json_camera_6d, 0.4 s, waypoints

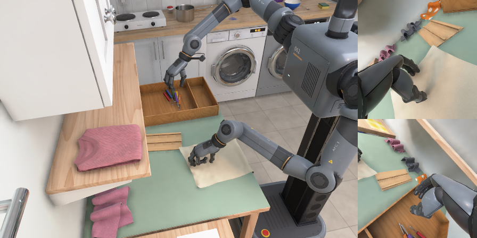R -9 -164 1250, 3 76 64, -86 35 -37, 30, tips 16 24 124, 26 70 125, 6 70 124, -15 70 121. L 105 187 1110, 4 77 64, 100 -9 4, 59, tips 16 -9 124, 27 -84 125, 6 -85 125, -13 -41 67. Base. Camera 1699, -5 -77 -64
{"right": {"position": [-0.009, -0.164, 1.250], "rotation": [0.512, 0.541, -0.667, -0.858, 0.353, -0.373], "gripper": 0.030, "thumb": [0.016, 0.024, 0.124], "index": [0.026, 0.070, 0.125], "middle": [0.006, 0.070, 0.124], "ring": [-0.015, 0.070, 0.121]}, "left": {"position": [0.105, 0.187, 1.110], "rotation": [-0.086, -0.638, 0.765, 0.995, -0.086, 0.040], "gripper": 0.059, "thumb": [0.016, -0.009, 0.124], "index": [0.027, -0.084, 0.125], "middle": [0.006, -0.085, 0.125], "ring": [-0.013, -0.041, 0.067]}, "base": [0.000, 0.000, 0.000]}

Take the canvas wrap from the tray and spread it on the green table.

{"right": {"position": [-0.009, -0.164, 1.250], "rotation": [0.512, 0.541, -0.667, -0.858, 0.353, -0.373], "gripper": 0.030, "thumb": [0.017, 0.024, 0.124], "index": [0.025, 0.070, 0.125], "middle": [0.006, 0.070, 0.124], "ring": [-0.014, 0.071, 0.121]}, "left": {"position": [0.105, 0.189, 1.111], "rotation": [-0.077, -0.646, 0.759, 0.996, -0.081, 0.032], "gripper": 0.059, "thumb": [0.016, -0.009, 0.124], "index": [0.027, -0.084, 0.125], "middle": [0.006, -0.085, 0.125], "ring": [-0.014, -0.040, 0.066]}, "base": [0.000, 0.000, 0.000]}
